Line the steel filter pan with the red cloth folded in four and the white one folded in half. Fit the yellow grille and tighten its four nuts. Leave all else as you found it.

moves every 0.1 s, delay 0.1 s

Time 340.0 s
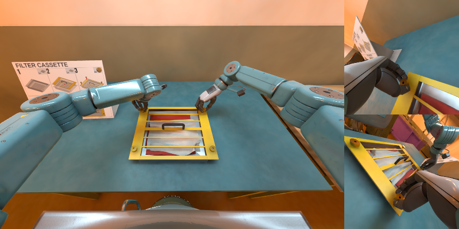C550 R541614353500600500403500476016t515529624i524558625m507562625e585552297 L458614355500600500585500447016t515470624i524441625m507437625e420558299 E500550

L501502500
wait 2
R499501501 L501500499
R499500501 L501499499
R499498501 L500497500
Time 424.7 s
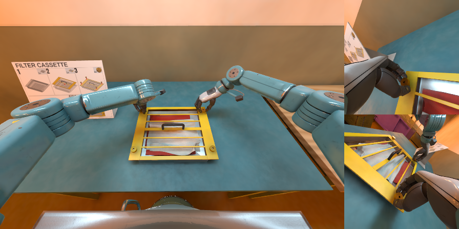C550 R541615354500600500400500499017t515530624i524561625m506563625e593553294 L457615353500600500572500431018t515472624i524438626m506438625e413561297 E500550

Li499511496m499510495
hold
L499500500500505500500
L500499500500512500500
L500499500500517500500
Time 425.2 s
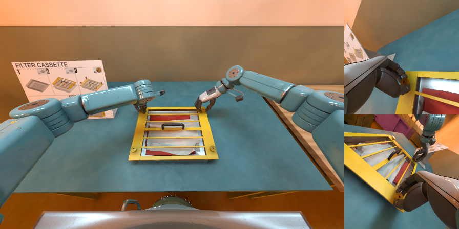C550 R541615354500600500400500499017t515530624i524561625m507563625e593553294 L457615353500600500569500427017t517471624i525439625m505439625e413561296 E500550

L500500501500518500500
L500499501500519500500t498479493m500508497
L500499501500519499500
L501499501500519499500e484493494
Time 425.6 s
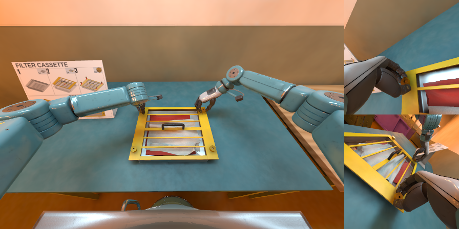C550 R541615354500600500400500499017t515530624i524561625m507563625e593553294 L456615353499600500547500412016t518471624i524438625m505441624e407560294 E500550

L501499501500519500500t497479493m501505498
Rt501518494 L502499501500519500500
Rt501519494i498493498m499490496 L502499500500519499500
L503499500500519499500
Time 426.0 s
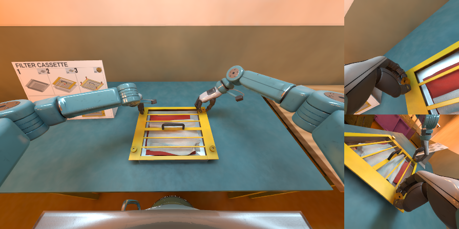C550 R541615354500600500400500499017t515530624i524560625m507563625e593553294 L456616353499600500522500402015t519471624i524437626m506443624e400558291 E500550

Rt501521493i498491497 L503499500500519499500t494480493i497513495m500503498
L502499501500515499500
hold
hold
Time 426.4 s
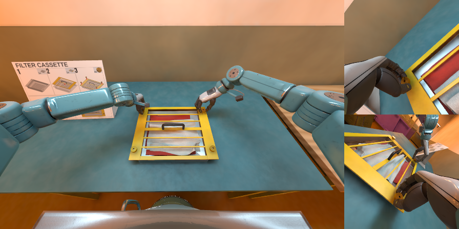C550 R541615354500600500400500499017t515530624i523560625m506563625e593553294 L456616353500600500500500400014t520470624i523437625m506443623e396557289 E500550

Rt501520493i499492497 Lt494482494i499514496m501502499
Rt501510498i499496499m500495498 Lt495491498i500507499m500501500
Rt500499500i500501500m500501500 Lt499500500i499500500m500499500
Lt499501500i499499500
Rt500499500i500502500m500502500 Lt499501500i499498500m500498500
Rt500499500i500502500m500502500 Lt499502500i500498500m500497500
Rt500497500i500504500m500503500 Lt499503499i500497499m500496500
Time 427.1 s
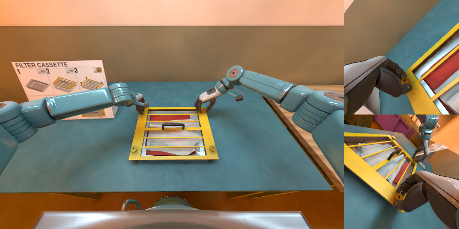C550 R541615354500600500400500499021t515527625i524562625m506564625e593553294 L456615354500600500499500400018t521472624i524435626m505443624e395557288 E500550

Rt500491499i500510500m500508500 Lt497509500i500492500m501485501
Rt500488499i500513500m500512500 L502500500500500500500t496512500i500489500m501478501
Rt500492500 Lt496508500
Lt497504500m501494500
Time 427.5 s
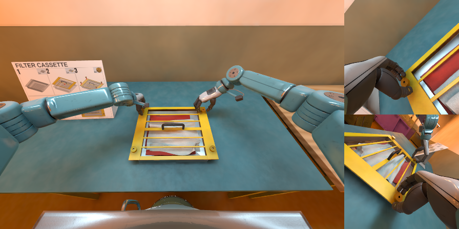C550 R541615354500600500400500499037t515520624i524572625m506572625e593553294 L457615354500600500499500400037t519480624i523427626m506428625e395557289 E500550

Ri500502500
Lm500503501
hold
Lt499500500
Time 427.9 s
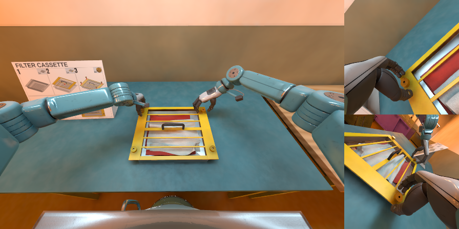C550 R541615354500600500400500499046t515516624i524577625m506578625e593553294 L457615354500600500499500400046t516484624i524423626m507422625e395557289 E500550

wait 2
R500497500 L500497500
R500493500 L500493500
R501485500 L500485499
R502477499500501500500e507485499 L499476499e496486501
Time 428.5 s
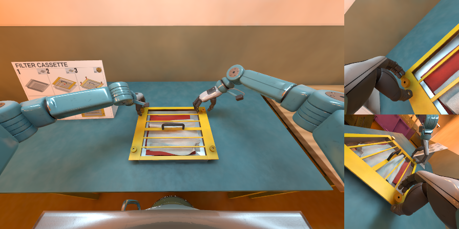C550 R541614354500600500400500499047t515516625i524577625m506578625e593553294 L457614354500600500499500400046t515484624i524423626m506423626e395556289 E500550

R504471495500504500500 L498471496500501500500e493483499
R506469491499507500500 L495470491500502500500e490484496
R510471487499511500500 L492471486500503500500
R513475483500515500500 L489475482499504500500
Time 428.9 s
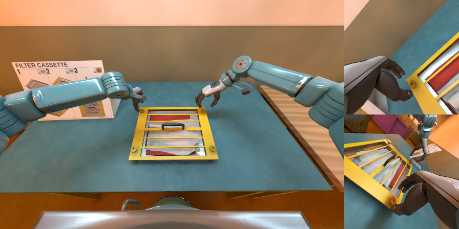C550 R542603352500600500400500505047t515516625i524577625m506578625e599546291 L456603352500600500497500400046t515484624i524423626m506423626e392550288 E500550

R515478480500517500500 L488477480499505500500
R516478479500517501500 L488478479500505500500
R516478479500517501500 L487479479500504500500
R516479479499518500500 L487479479500504500500
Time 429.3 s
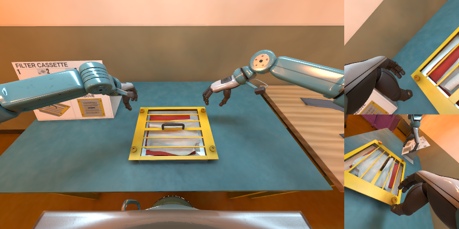C550 R549592344500600500404500528047t515516625i524577625m506578625e612540281 L451592343500600500491500400046t515484624i524423626m506423626e384546282 E500550

R515480481499517500500 L488480480499505500500
R514483483499515500500 L490482482499504500500
R511487487500511500500 L492487487499503500500
R507491491500507500500 L495491492
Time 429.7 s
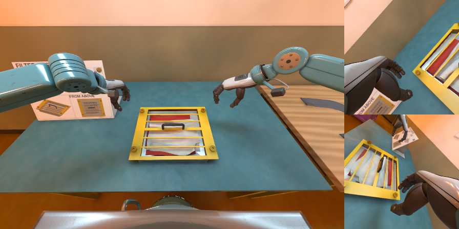C550 R555584336500600500414500551047t515516625i524577625m506578625e621536269 L446584335500600500485500401046t515484624i524423626m506423626e378542275 E500550

R503495495499504500500 L497495496500501500500
hold
R500500500500500500500 L500500500
hold
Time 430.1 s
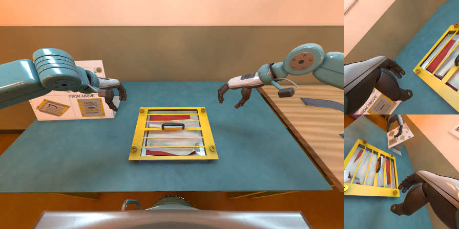C550 R557582333500600500418500557047t515516625i524577625m506578625e624535266 L444581332500600500483500402046t515484624i524423626m506423626e376541272 E500550

hold
hold
hold
hold
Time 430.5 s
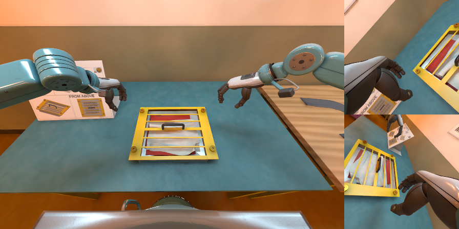C550 R557581333500600500418500557047t515516625i524577625m506578625e624535266 L444581332500600500483500402046t515484624i524423626m506423626e376541272 E500550

hold
hold
hold
hold
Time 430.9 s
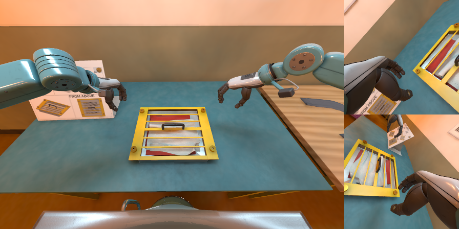C550 R557582333500600500418500557047t515516625i524577625m506578625e624535266 L444581332500600500483500402046t515484624i524423626m506423626e376541272 E500550

done
